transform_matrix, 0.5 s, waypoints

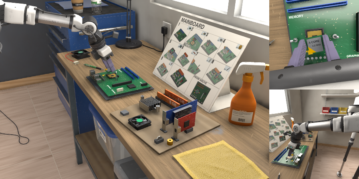R 744 298 864, 39 5 -92, 10 -100 -1, 37. Base. Camera 284 -861 1363, 40 80 -44, 89 -45 -1
matrix: 0.916 0.096 0.390 0.744 0.085 -0.995 0.045 0.298 0.392 -0.008 -0.920 0.864; gripper: 0.037
base: 0.000 0.000 0.000

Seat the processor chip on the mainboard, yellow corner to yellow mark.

matrix: 0.919 -0.012 0.393 0.754 -0.013 -1.000 0.001 0.298 0.393 -0.006 -0.920 0.845; gripper: 0.034
